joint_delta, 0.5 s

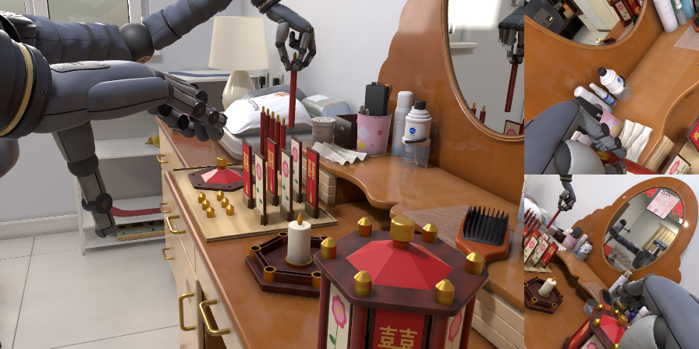R joints 78 109 -71 123 145 -42 -53, 401 -330 322, 34 37 -86, 58 64 50, 96, tips 15 -12 123, 21 106 124, 4 106 125, -13 107 122, -28 104 102. L joints 79 57 -48 79 72 -84 7, 626 411 323, 1 0 -100, -99 14 -1, 4, tips 15 -34 124, 23 -49 125, 6 -58 125, -10 -40 58, -21 -41 53. Torso joints 650. Base. Camera 464 -749 462, 7 94 -32, 100 -7 1

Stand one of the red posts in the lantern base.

R500500498500501501498500t500500500 L510400456586430476671496t500490497i499503498m500507497r499499499l500499498 B500500500
